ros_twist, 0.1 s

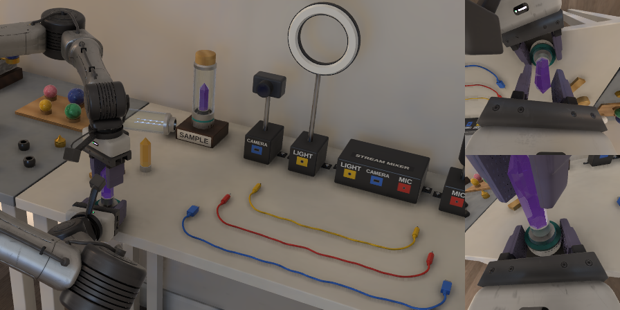R 427 29 23, 55 82 -14, 83 -56 1, 58. L 431 32 98, 0 0 -100, -47 88 0, 37. Base. Camera 216 -1191 828, 33 81 -48, 94 -34 6

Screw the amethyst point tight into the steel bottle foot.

right_twist: {linear: {x: 0.000, y: 0.000, z: 0.000}, angular: {x: 0.00, y: 0.00, z: 0.00}}
right_gripper: {position: 0.052}
left_twist: {linear: {x: 0.001, y: -0.003, z: 0.004}, angular: {x: 0.00, y: 0.00, z: 0.42}}
left_gripper: {position: 0.037}
cmd_vel: {linear: {x: 0.000, y: 0.000}, angular: {z: 0.00}}
